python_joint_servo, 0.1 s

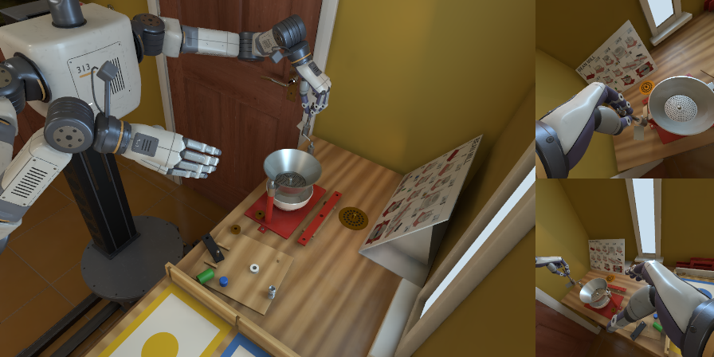R joints 59 42 -27 113 -102 73 -116, 543 -98 1227, -6 78 -62, 99 12 5, 96, tips 15 -12 123, 21 106 124, 4 106 125, -13 107 122, -28 104 102. L joints 70 53 -44 99 58 -91 35, 609 321 1133, 0 0 -100, -100 -5 0, 0, tips 15 -40 123, 24 -55 125, 6 -52 125, -10 -43 56, -22 -41 51. Torso joints 728. Base. Camera 960 -500 1686, -36 63 -69, 83 55 8
right.servo_j([1.031, 0.731, -0.479, 1.965, -1.777, 1.272, -2.030])
right.gripper.move(0.096)
right.move_thumb(0.015, -0.012, 0.123)
right.move_index(0.021, 0.106, 0.124)
right.move_middle(0.004, 0.106, 0.125)
right.move_ring(-0.013, 0.107, 0.122)
right.move_little(-0.028, 0.104, 0.102)
left.servo_j([1.218, 0.929, -0.768, 1.733, 1.012, -1.592, 0.608])
left.gripper.move(0.000)
left.move_thumb(0.015, -0.040, 0.123)
left.move_index(0.024, -0.055, 0.125)
left.move_middle(0.006, -0.052, 0.125)
left.move_ring(-0.010, -0.043, 0.056)
left.move_little(-0.022, -0.041, 0.051)
torso.move(0.728)
base.move(0.000, 0.000, 0.000)

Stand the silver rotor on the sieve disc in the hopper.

left.servo_j([1.209, 0.926, -0.750, 1.707, 1.099, -1.536, 0.438])
left.move_thumb(0.017, -0.050, 0.120)
left.move_index(0.022, -0.045, 0.122)
left.move_middle(0.006, -0.051, 0.124)
left.move_little(-0.021, -0.041, 0.052)
